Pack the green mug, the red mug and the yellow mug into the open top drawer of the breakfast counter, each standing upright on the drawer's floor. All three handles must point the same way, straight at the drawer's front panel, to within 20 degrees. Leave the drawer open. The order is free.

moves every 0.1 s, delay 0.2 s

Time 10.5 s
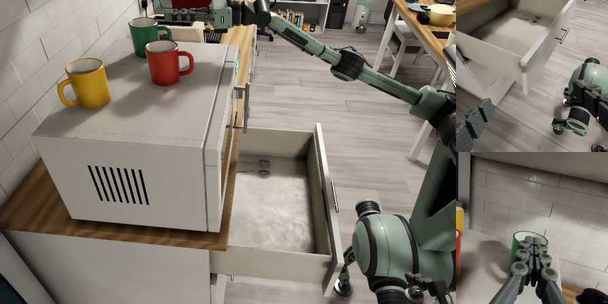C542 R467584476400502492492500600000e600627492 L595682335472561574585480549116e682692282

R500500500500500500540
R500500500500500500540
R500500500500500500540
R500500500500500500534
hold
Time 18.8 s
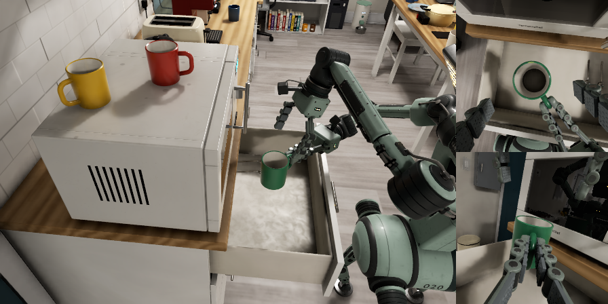C542 R554667430420502441441500580010e645697533 L546647421467594491475500597116e592613349

L499503500500500500488
L498506499e502497498
L497511499e503495497
L496515499e501500496
L494521498
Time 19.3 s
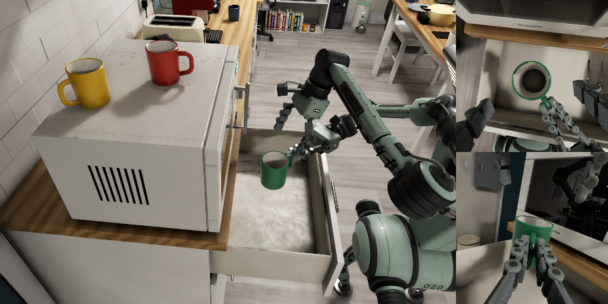C542 R554667430420502441441500580010e645697533 L545650421467594491475500597106e593612348

L493526498
L493527498
L493526498
L494523498
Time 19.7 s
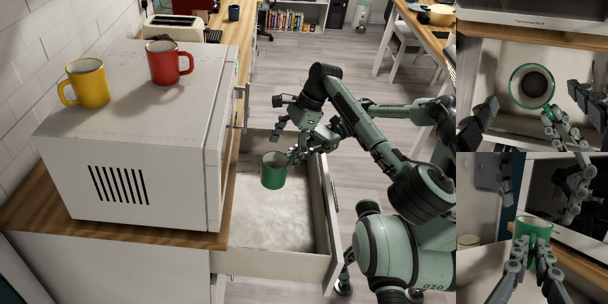C542 R554667430420502441441500580010e645697533 L542660420467594491475500597104e591616346

L495518499500500500460
L497512499
L498507499
L499503499
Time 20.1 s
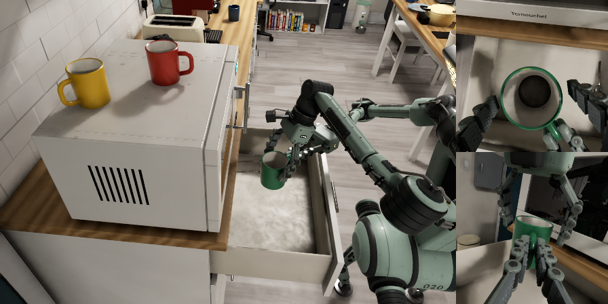C542 R554667430420502441441500580010e645697533 L540669419467594491475500597104e589620345

L500501500
hold
hold
hold
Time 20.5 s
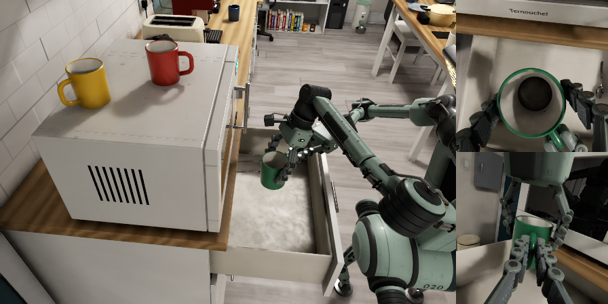C542 R554667430420502441441500580010e645697533 L539670419467594491475500597075e589621345

hold
R500500500500500500534
hold
hold
hold
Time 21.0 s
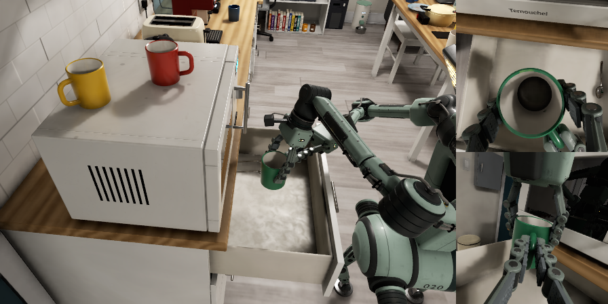C542 R554667430420502441441500580010e645697533 L539670419467594491475500597075e589621345

hold
hold
hold
hold
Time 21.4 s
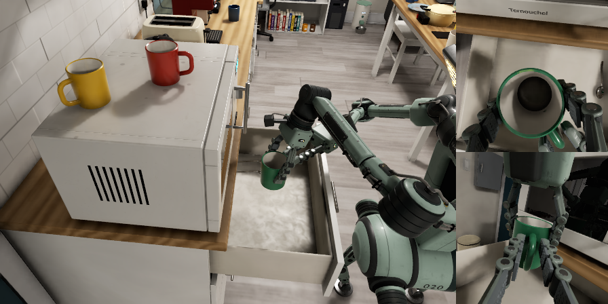C542 R554667430420502441441500580044e645697533 L539670419467594491475500597075e589621345

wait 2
R501500500
R503500502e504503500
R507499505e509505501
R510499509e514504503
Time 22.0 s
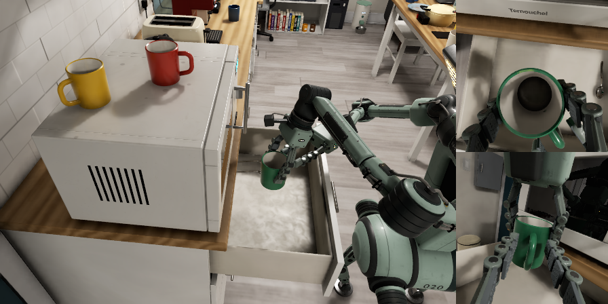C542 R555667430420502441441500580044e646698533 L539670419467594491475500597075e589621345

R510500516502500498500e517497509 L501500499500501500500
R508500524504500495500e518481519 L500503498500503500500
R503499531505500493500e517462527 L500507495500506500500
R496498537507501490500e514448529 L500512491500509500500
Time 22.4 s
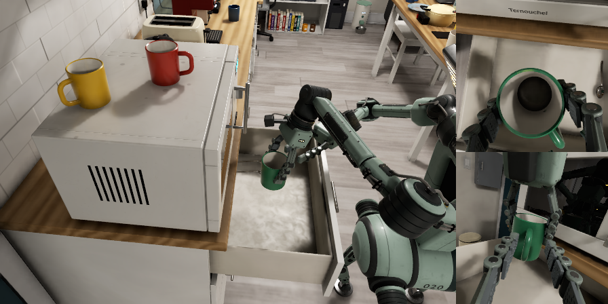C542 R559667437420506441441500580044e653695538 L539671419467594492477500597075e589621344

R492498537509503488500 L499517487500512500500
R493496534509505487500 L498521484500515500500
R496496527509506486500 L498524482500518500500
R499495520508508486500 L499525482500518500500
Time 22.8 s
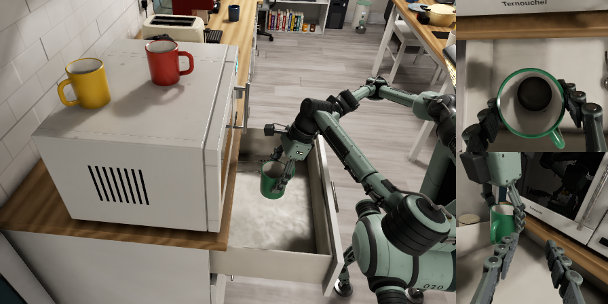C542 R556666454420530448445500584044e657676548 L539680412466594499498500600075e590626335

R501494516508510486512 L499526482500518499500
R502494514507511486500 L499529482500518499500
R502494514506511486524 L499533482500517500500
R502494514506510486500 L500537483500516500500
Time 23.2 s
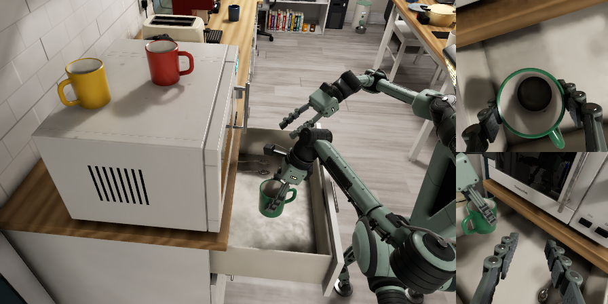C542 R556664461423552464458500591044e649670546 L538692404467594509526500597075e592635322

R502494514506510486536 L500538485500514500500e507518481
R502494513505511486500 L500538489500511500500e505516487
R502494513504511486531 L500534493500507500500e503514492
R502494514504510485500 L501527496
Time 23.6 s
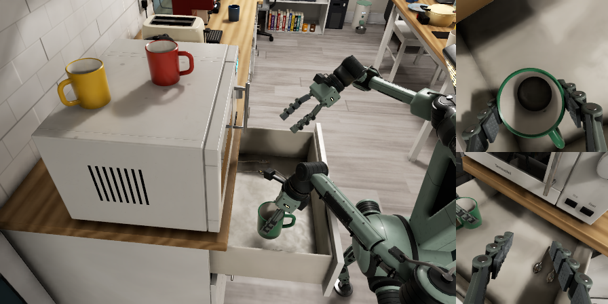C542 R557661467430568478471500596074e637665542 L538707399469594515543500590075e595643314

R502494513503509486516 L501519498
R502494511503508488500 L500511500500500500500
R502496508502507491519e490485494 L500505500
R501498505501505495500e497489499 L500501500
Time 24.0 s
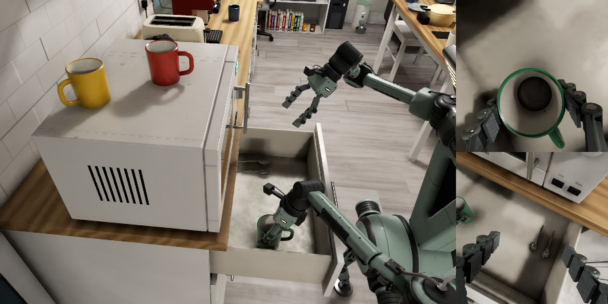C542 R558659472443582491484500599104e628658537 L538717398469594515545500589075e595648313

R501499503500502497500e499492499
hold
R500499500500500500500
hold
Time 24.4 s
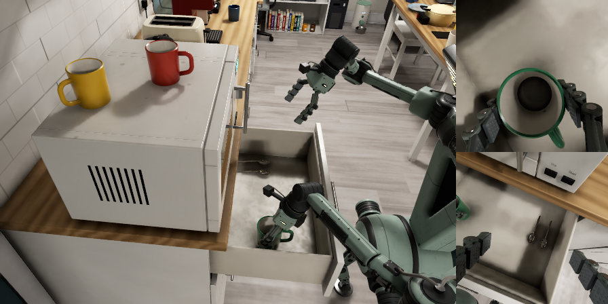C542 R558658474448585494489500599115e627654536 L538717398469594515545500589075e595647313

hold
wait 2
L500498500
L500497500
hold
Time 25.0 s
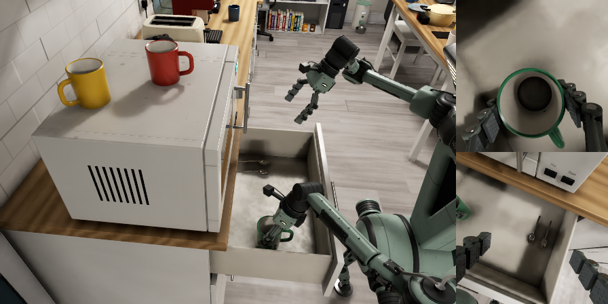C542 R558658474448585494489500599115e628655537 L538717398469594515545500589075e595647313

hold
hold
L501501500
L501503500
L500504499
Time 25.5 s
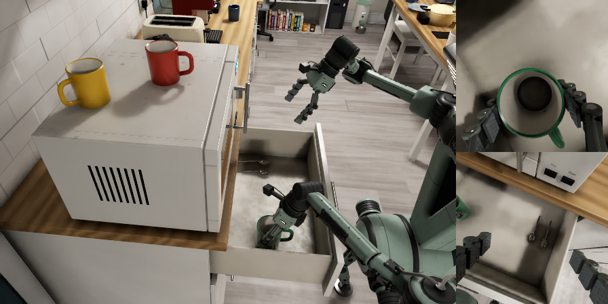C542 R558658474448585494489500599115e627655537 L538717398469594515545500589075e595647313

L500504500
L500504500
L500504500
L500504500
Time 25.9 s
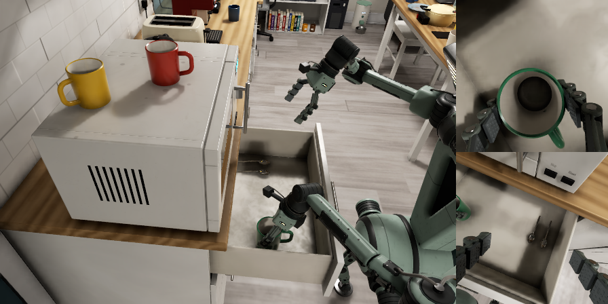C542 R558658474448585494489500599115e627655537 L538719398469594515545500589075e595648313

L501504500
L501506500
L500500500
hold
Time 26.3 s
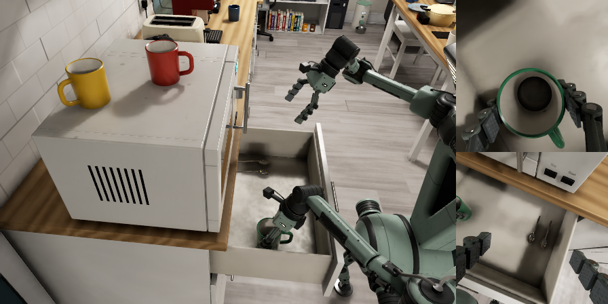C542 R558658474447585494489500599115e628655537 L538720398469594515545500589075e595649313

hold
hold
hold
hold
L500500500500500499529
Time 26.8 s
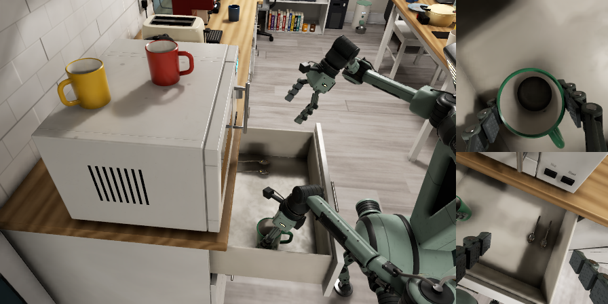C542 R558658474448585494489500599115e628655537 L538720398469594515545500589075e595649313

hold
hold
hold
hold
hold
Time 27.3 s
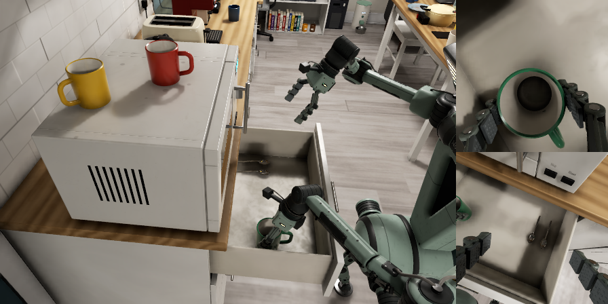C542 R558658474448585494489500599115e627655537 L538720398470594515545500589088e595649313

hold
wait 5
L500501500
L500502500
hold
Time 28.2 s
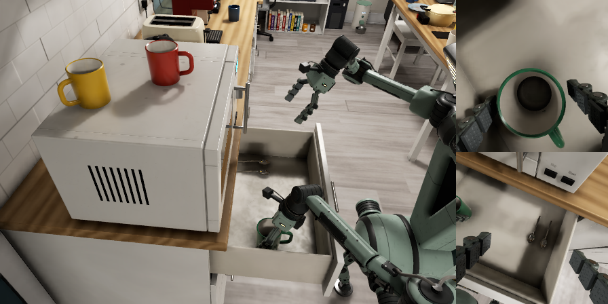C542 R558658474448585494489500599115e627655537 L538720398470594515545500589104e595649314

hold
L501496500
L501491500
L502484499
